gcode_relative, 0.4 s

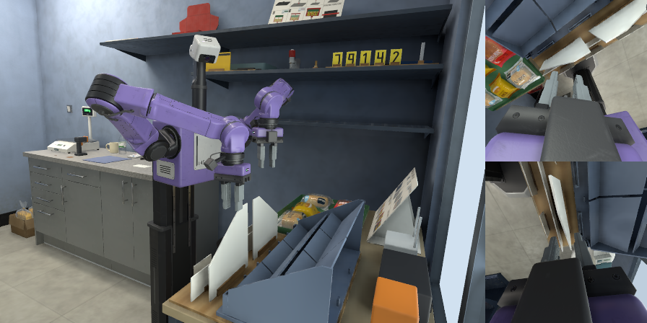R 435 -228 1084, 4 1 -100, 98 17 4, 29. L 412 -27 1178, 1 1 -100, -56 -83 -2, 30. Base. Camera 964 -866 1359, -61 78 -17, 78 62 3

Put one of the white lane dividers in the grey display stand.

T2 G91 G1 X-5.2 Y6.2 Z-32.2 A0.1 B-0.2 C-16.1 S29.8
